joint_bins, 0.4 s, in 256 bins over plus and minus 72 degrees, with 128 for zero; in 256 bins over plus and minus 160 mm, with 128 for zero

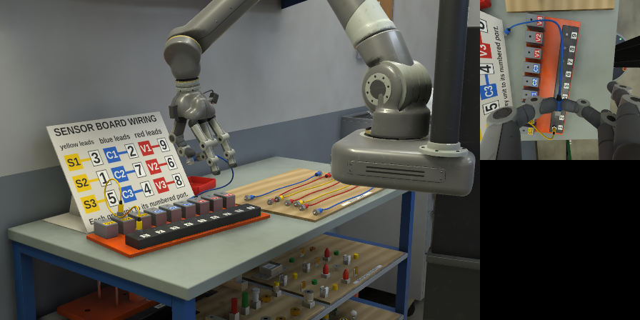R joints 28 31 40 111 -51 63 -147, 546 9 195, -4 -14 -99, -95 31 0, 5, tips 0 -17 158, 30 95 176, 0 11 160, -30 95 176. Torso joints 866. Base. Camera -159 1385 506, 38 -90 -20, -92 -39 1

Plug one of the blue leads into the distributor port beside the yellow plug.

96 145 108 120 106 140 148 0 128 128 128 128 128 128 128 128 128 128 128 128 128 128 128 128
